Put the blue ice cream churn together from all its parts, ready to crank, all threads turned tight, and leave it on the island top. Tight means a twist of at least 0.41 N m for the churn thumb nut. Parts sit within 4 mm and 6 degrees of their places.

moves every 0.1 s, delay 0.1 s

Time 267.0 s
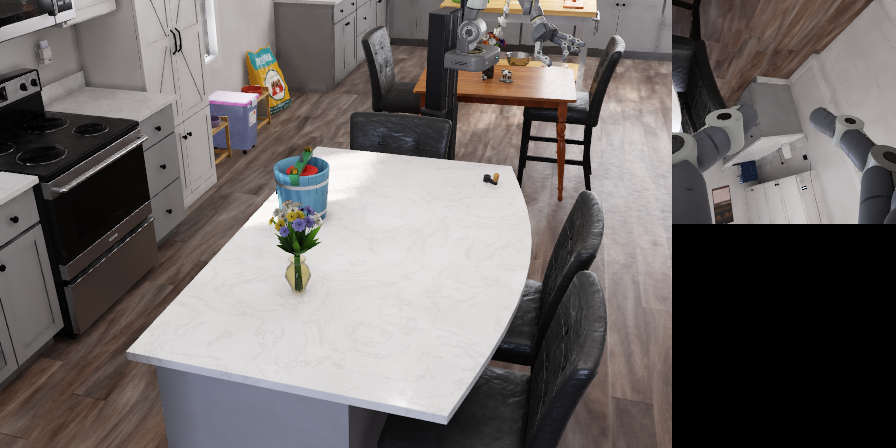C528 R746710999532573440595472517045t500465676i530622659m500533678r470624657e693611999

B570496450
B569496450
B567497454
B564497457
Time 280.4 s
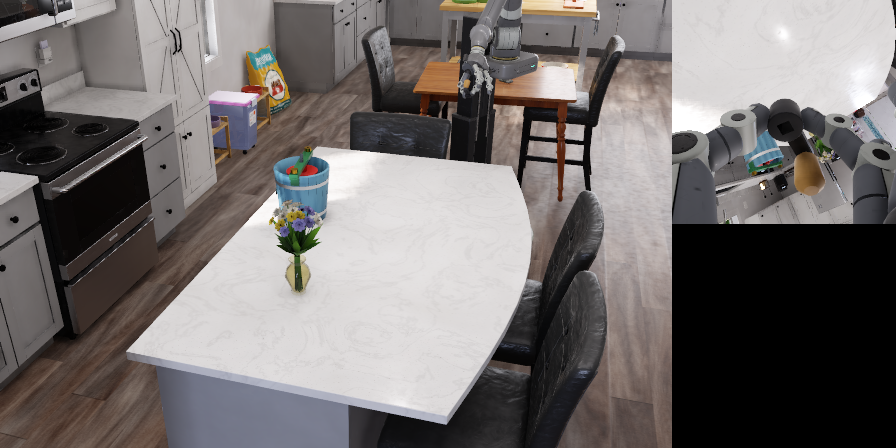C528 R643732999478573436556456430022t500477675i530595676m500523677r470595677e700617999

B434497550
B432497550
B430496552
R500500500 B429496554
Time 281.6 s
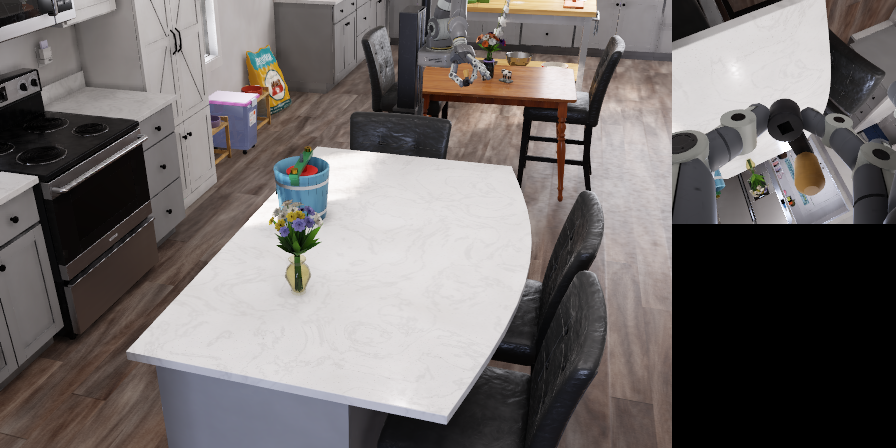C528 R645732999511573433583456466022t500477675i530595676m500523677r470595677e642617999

R500500500 B431496551
B433496549
B435497548
B438497546
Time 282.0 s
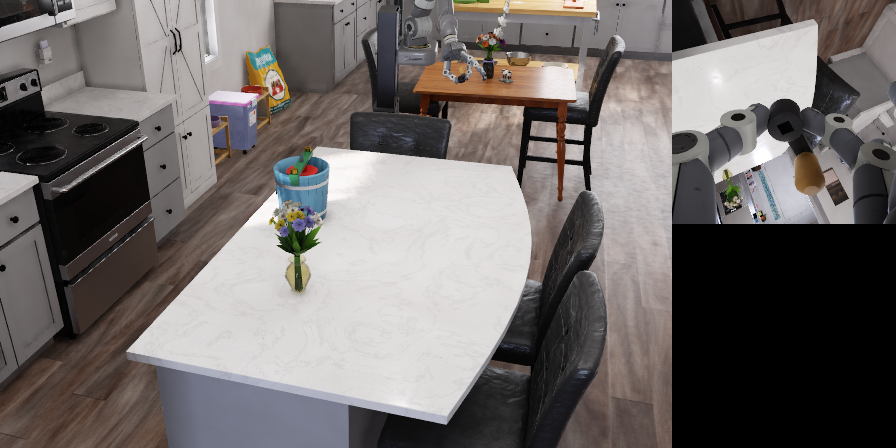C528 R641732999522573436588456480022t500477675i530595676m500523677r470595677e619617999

B440497545
B443497542
B447498538
B451498535
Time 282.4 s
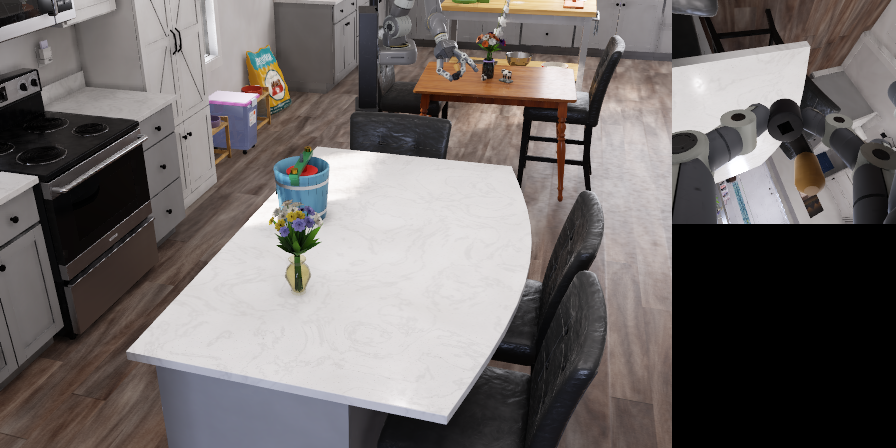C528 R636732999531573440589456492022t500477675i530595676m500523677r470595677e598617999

B454498533
R500500500 B458498530
B463499526
B467499522
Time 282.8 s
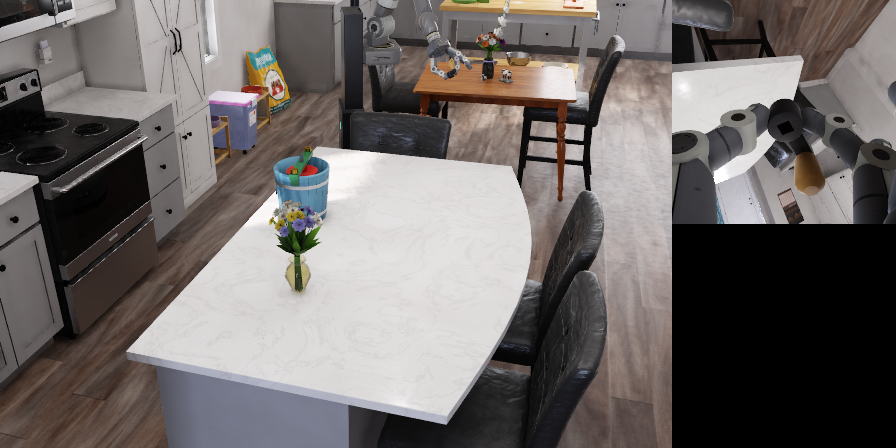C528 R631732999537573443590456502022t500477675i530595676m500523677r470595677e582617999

B471499519
R501500500 B476499516
B481499511
B486499508
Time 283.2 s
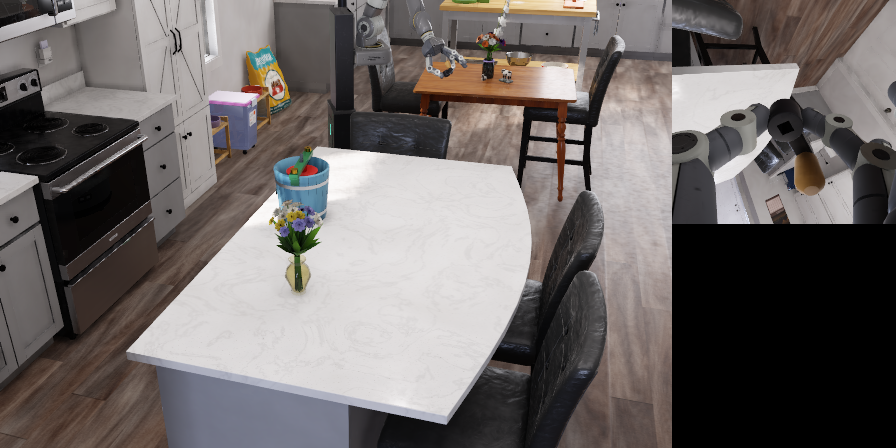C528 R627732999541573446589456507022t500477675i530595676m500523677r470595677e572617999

B491499505
R500500500 B496499504
B498499503
B495499506
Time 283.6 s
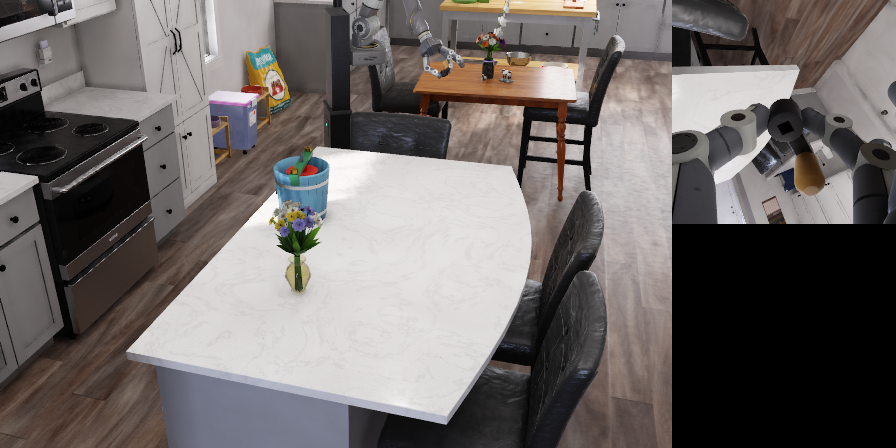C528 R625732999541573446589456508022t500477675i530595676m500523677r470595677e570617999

B490499510
B484499511
B480499512
B475499513
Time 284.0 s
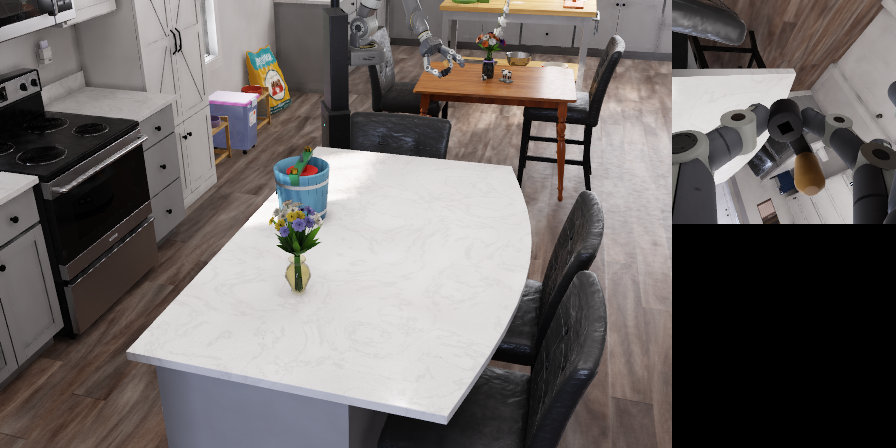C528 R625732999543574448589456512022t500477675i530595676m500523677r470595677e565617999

B471499516
B466499518
B462499521
R500499500 B457499524
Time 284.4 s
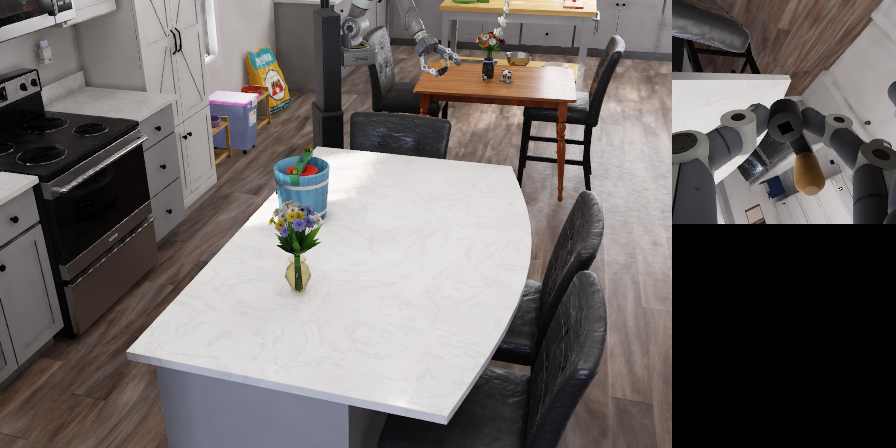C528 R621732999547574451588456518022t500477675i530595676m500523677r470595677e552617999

B454499527
B450499530
B447499534
B443499537
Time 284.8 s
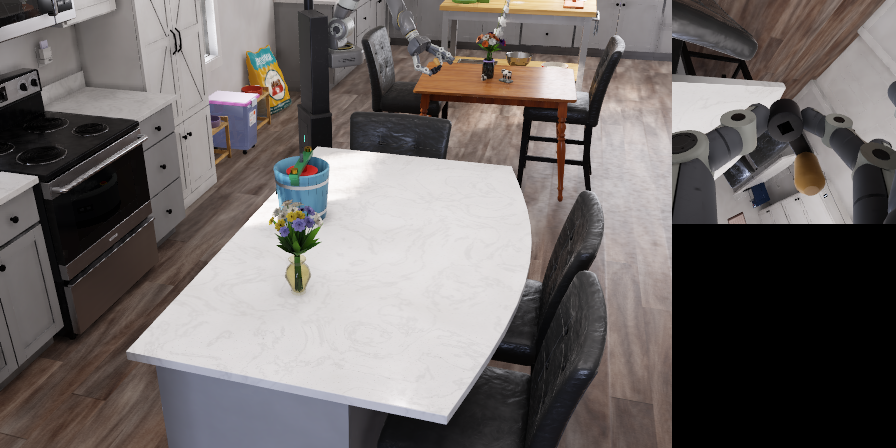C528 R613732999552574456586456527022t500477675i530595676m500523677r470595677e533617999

B440499541
B438499544
B435498547
R500500501 B433498549
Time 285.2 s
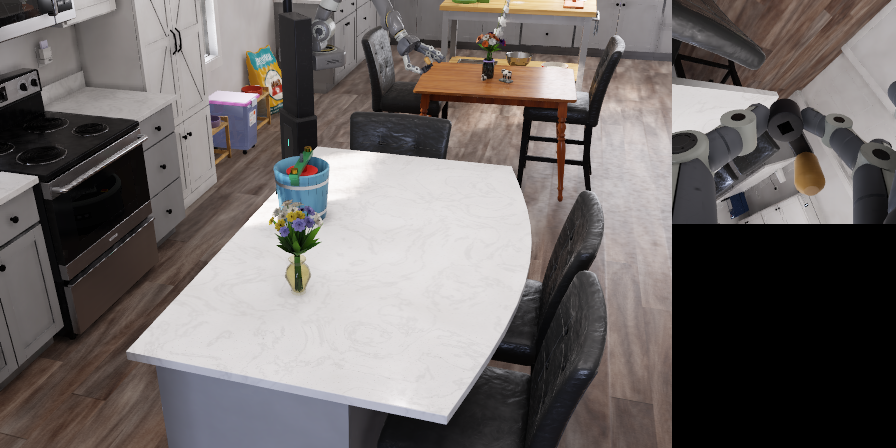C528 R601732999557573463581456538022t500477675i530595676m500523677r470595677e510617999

B431498551
B429497552
B428497554
B427497554
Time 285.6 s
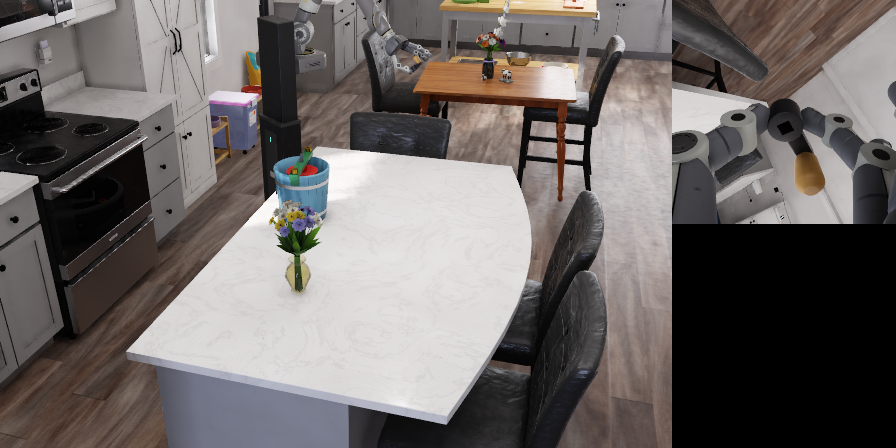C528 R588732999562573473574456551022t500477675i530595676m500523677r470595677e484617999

B427497555
Rt500525489m500458478 B426497555
B426496555
B427496555
